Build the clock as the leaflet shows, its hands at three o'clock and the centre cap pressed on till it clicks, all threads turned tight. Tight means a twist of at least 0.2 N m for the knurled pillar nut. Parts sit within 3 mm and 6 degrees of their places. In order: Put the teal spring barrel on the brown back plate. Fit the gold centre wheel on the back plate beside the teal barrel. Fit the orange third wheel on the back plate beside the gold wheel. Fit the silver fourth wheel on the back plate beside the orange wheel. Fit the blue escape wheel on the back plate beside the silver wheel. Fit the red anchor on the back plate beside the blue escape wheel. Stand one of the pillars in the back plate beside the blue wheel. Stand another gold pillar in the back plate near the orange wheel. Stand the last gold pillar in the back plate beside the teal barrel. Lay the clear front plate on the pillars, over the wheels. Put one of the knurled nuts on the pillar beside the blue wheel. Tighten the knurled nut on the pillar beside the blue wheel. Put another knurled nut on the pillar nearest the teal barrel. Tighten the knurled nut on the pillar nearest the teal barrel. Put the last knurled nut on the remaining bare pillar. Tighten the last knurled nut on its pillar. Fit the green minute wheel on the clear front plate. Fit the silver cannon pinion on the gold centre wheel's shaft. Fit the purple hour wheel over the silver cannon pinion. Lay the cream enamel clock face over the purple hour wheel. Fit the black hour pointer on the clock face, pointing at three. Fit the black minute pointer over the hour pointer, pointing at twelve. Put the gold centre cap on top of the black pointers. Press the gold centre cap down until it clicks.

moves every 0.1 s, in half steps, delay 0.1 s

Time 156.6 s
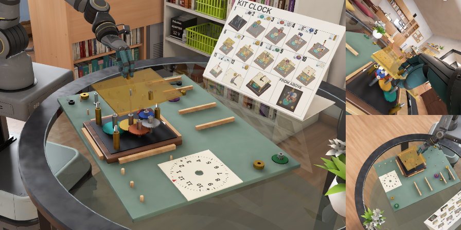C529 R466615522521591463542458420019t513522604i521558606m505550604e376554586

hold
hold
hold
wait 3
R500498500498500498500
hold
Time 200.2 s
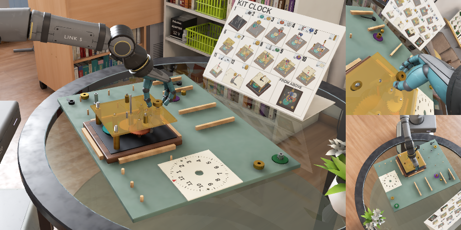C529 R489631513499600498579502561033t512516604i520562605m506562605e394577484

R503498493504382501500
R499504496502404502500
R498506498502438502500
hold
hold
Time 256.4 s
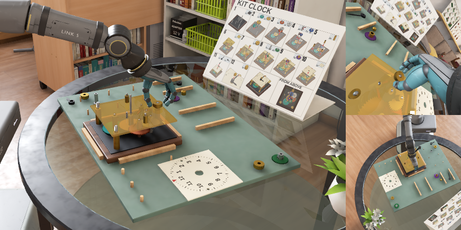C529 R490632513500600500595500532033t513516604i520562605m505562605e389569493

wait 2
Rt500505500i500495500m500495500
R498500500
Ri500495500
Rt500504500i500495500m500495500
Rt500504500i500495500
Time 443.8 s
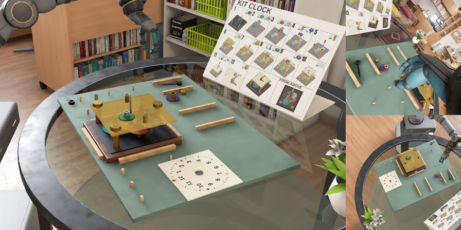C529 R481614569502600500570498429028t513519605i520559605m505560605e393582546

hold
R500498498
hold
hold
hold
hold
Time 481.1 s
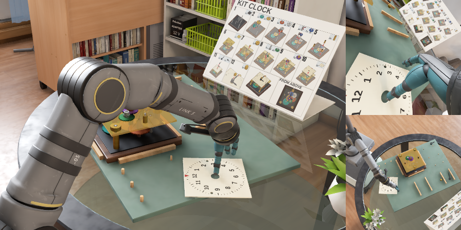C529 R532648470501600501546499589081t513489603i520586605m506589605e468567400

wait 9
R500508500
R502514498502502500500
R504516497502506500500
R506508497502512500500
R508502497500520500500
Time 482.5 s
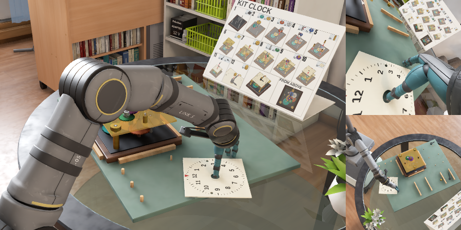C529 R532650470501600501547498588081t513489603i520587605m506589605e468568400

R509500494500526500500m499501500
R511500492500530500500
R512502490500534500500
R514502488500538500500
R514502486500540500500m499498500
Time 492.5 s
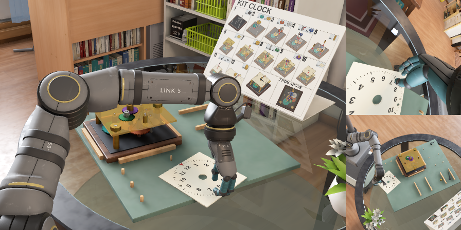C529 R525643441482593532525536410020t513524605i520562606m505553605e449586425

Rt503527489i498490496m499487494
R502500500502496502500t500501500i500498500m500500499
R506500499509492505500t500506498i499493499m500498499
R512500496517484507500t498485505i501502502m501508503
R515498495524476510500t499490503
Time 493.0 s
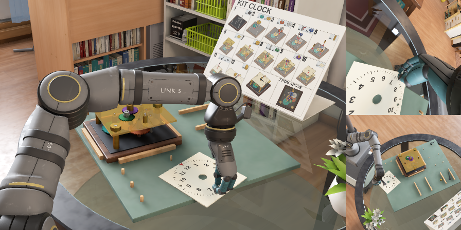C529 R525643441480592534527539412000t514537601i519550604m505547603e450585424

R517498495531470513500i501503501
R520498497533468513500m500502501
R522500496535468514500
R522500496533468513500
R520500497533468515500
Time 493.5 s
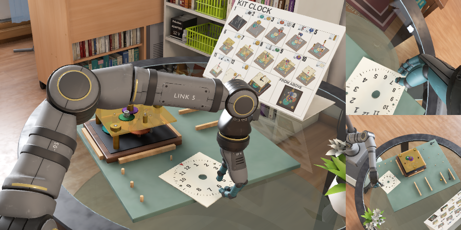C529 R528643441463580547540559430013t513526604i520552605m505553605e458579418

R518502497533470513500
R514504498531472513500
R510506498526476510500
R506504499517484507500
hold
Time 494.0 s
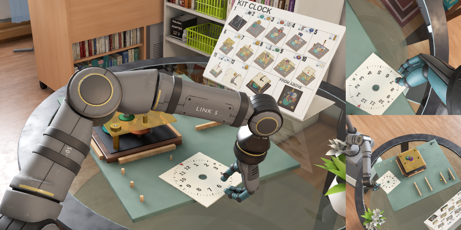C529 R531643441447566553545575452014t513526605i520553605m505553605e466578414

R500502500504496501500
hold
R500500498
hold
hold
hold
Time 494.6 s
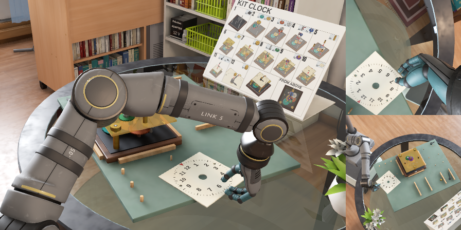C529 R531644440444563553546578457014t513526605i520553605m505553605e467578413

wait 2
R498514502
R497528505
R495540507
R495540507498502500500
R491530510e494512513
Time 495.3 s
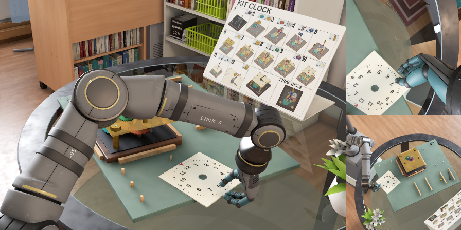C529 R530648441443563553546578457014t513526605i520553605m505553605e467579414

R486518512e488508512
R483508517500500500500
R483506517m500504501
R486504514
Rm501506502
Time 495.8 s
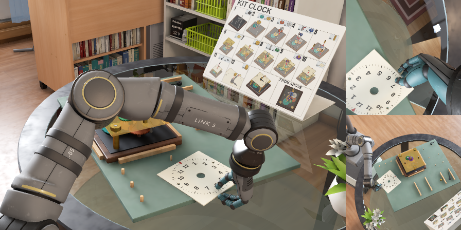C529 R528651443444564553546577456011t513526605i520553605m505548603e465580416

Rm501508503
hold
Rm501509503
Rm501510504
hold
Rm501511504
hold
Rm501511503
Rm500512503
hold
R498504502500502500500t500496500i500504500m500517502
R496500499498506498500m501518502
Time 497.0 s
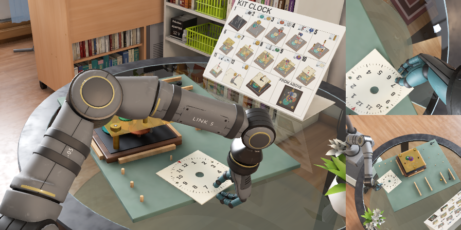C529 R527650444444564553546577456014t513526605i520553605m505551605e465580416

R493496497495508497500m501519502
R493494493495510495500t500498500m501518503
R493494493493512493500m500516502
R493494493490514491500m500514502
R493496497486516490500m500511501
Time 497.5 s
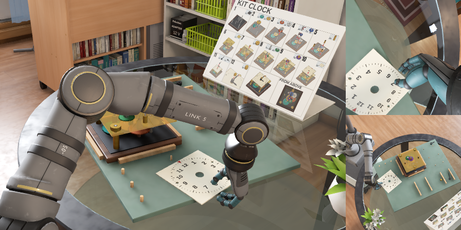C529 R526649443451569554546573449025t513522605i520556605m506562606e460578416

R494500499482518487500m500507501
R496502503479520485500m499503501
R496502503479520485500m499500501
R497506505484518487500m499498500
R495510505488512490500m500497500
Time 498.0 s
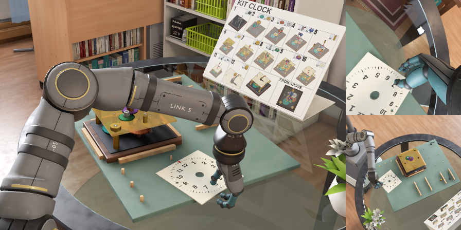C529 R526649443464579550545562435027t513522605i520556605m505566607e454578419

R495512505493506495500m500496500
Rm500496500
Rm500497500
R500504502
hold
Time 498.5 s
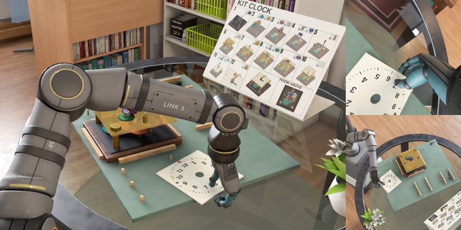C529 R525651444469582548544557431022t513522605i520556605m505557606e451580420

Rm501500500
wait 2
R499502504
R495502509
R494502511
R494502511
hold
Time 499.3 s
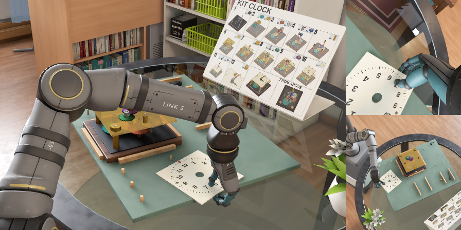C529 R524651445469582548544557431022t513522605i520556605m506556605e451580421

Rm499502500
hold
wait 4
R498496500502500502500
R498492500505500503500
R498488500507500505500m500502501
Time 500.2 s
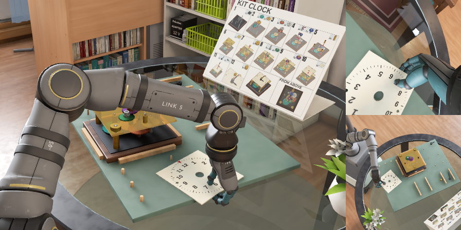C529 R524651446469582548544557431022t513522605i520556605m505556605e450580421

R500486502507500505500
R500488502509500505500m500499500
R498490502509500505500
R498492500509500507500
R498492500509500507500
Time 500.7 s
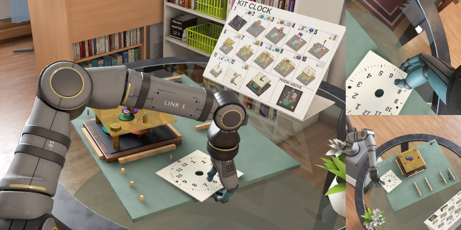C529 R524648446466578553542563434023t513522605i520558605m505558606e452578419

R498492502509500507500
R496494503509500505500i500498500m500498499
R497494505509500505500
R497494505509500505500i499496499m500495498
R495494505509500505500i499494499e504500499
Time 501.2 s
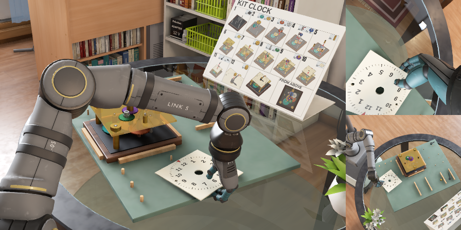C529 R523647446464574557540568438025t513522605i521560606m505560606e453577417

R495496505507500505500i499492499m501496499
R493496507507500505500i499490498
R491496510505500505500i499489498
Ri498487497m500498500
R491498510i498485497
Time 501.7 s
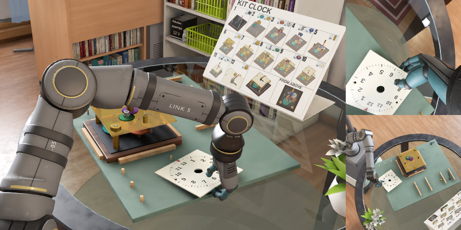C529 R523646447462570561537572441026t513522605i521565607m506556605e454576417

R491500510502498502500i497482496m499499500
Ri497481496
Ri497479495
Ri497478494
Ri497476494
Ri497475493m500500499
Ri496474492
Ri496473491
Ri496472491
Ri496471490m500499500
R493496509i496470489
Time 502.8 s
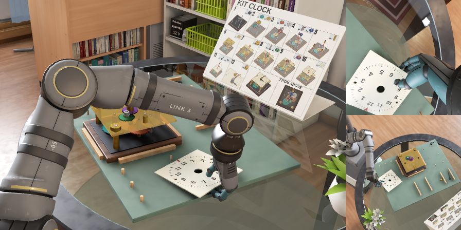C529 R523646446462570561537572441026t513522605i522563606m505557605e454576417

R499496504i495469488
R502492502506498501500i494468488m500499500
R507492495504500501500i496490495
R505492495505500503500i498499500
R502494498i499503501m500501500
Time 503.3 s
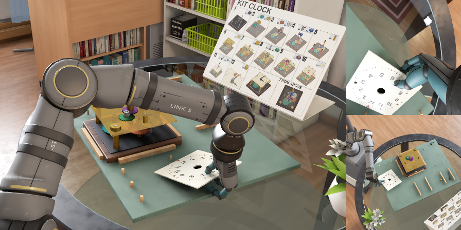C529 R523645447461568562536573443014t512520605i518537598m505556605e454576416

Rt501503499i499507503
Rt501503499i499510504
Rt500501500i499511504
Ri499510503
Ri500508502
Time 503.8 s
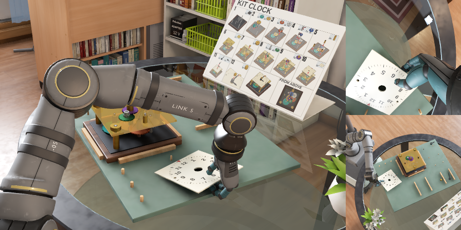C529 R523645447460567562536574443019t513522604i517552604m505557605e455576416

Ri500506502
Ri501504501
hold
Ri502501500m500499500
Ri503499500
Ri502498500
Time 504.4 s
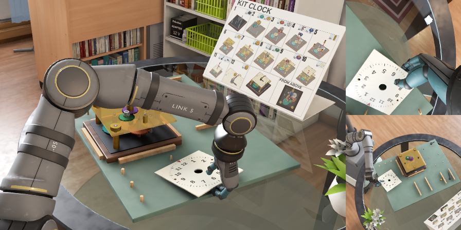C529 R523645447460567562536574443023t513522605i518559605m505558605e455576416

R497498505m500498500
R493498507
R492498512
R490498512
R490498512
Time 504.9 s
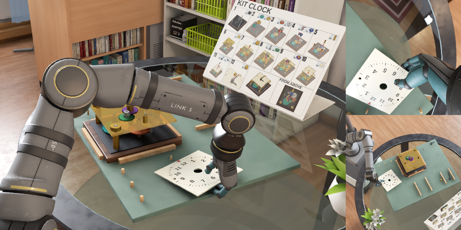C529 R522645447460567562536574443022t513522605i520557605m505557606e454575416

R490498512
Rm500499499
hold
Ri501499500
hold
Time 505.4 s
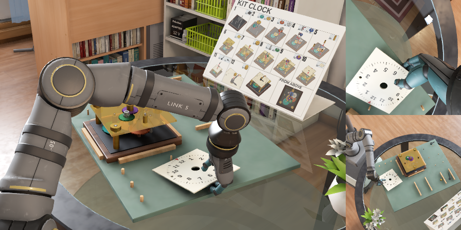C529 R520645449460567562536574443022t513522605i521557606m505557605e453575416

hold
hold
Rm500499500
Ri499499499
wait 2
R502500498502500500500t500505500i500501500m501500500
R505500495504500501500m500501500
R507500493505500503500t500505500i500502501
R507500493507500505500t500505500
R505500493t500505500
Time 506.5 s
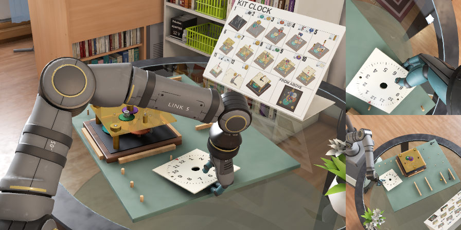C529 R521645449459565564535576445018t513527605i520558605m505558605e454575415

R505500493507500503500t500505500
R505498495507500503500t500505500
R505498495507500503500t500505500
R503500495t500505500
R502500498503500504500t500502499i500497499m500498499
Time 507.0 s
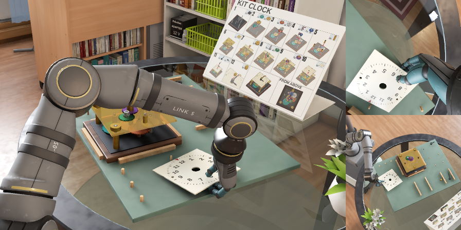C529 R522645448458561567533579448012t513533605i520559606m505558605e456575415

R502498498505500505500t501505497i500494499m500496499
R502496498512500508500t501510495i499492498m500493498
R502494498516500510500t501512494i499492498m500493497
R502494498518500511500t501509496
R502492498520500513500m499495498
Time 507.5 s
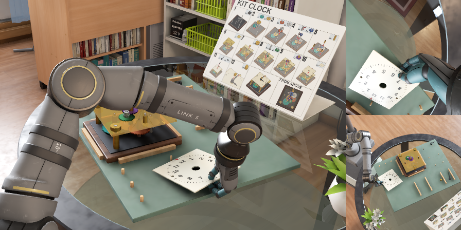C529 R522644448455555571529584454000t513542601i520553604m506554604e459574413

R502492498520500513500
R502490498523500514500
R502490498523500514500i499495499
R502490498525500516500m500496499
R502490498525500516500
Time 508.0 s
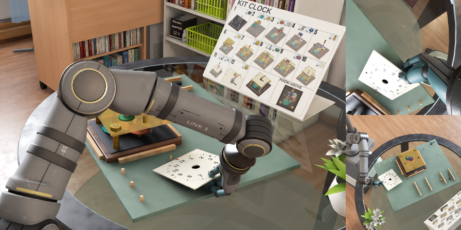C529 R522642448450538578520592468000t513541602i519552605m505553604e464574410

R502490498525500516500t501508497
R502488498525500516500
R502486498525502516500t501509496
R502486498525502516500m500495499
R501484496525502514500
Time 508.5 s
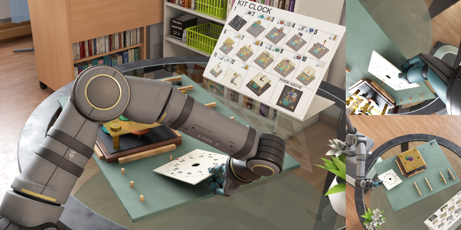C529 R522639447447519583510598484000t513541602i519552605m505553604e469574408

R501484496525502514500i500495498e521508494
R501480496525502516500t501510495
R501478496525504516500
R499466492527510516500
R496454488527518514500
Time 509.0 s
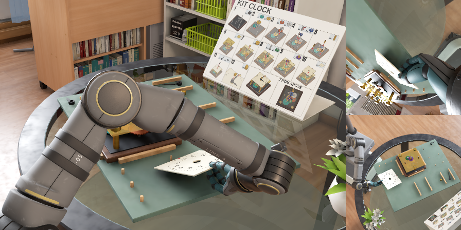C529 R522635447448499585499600501000t513539603i520552604m505553604e474575406

R495438483524524512500
R495430481522528511500
R495420481515532508500
R495414481509536505500
R495408481504536501500t501513494i499496499
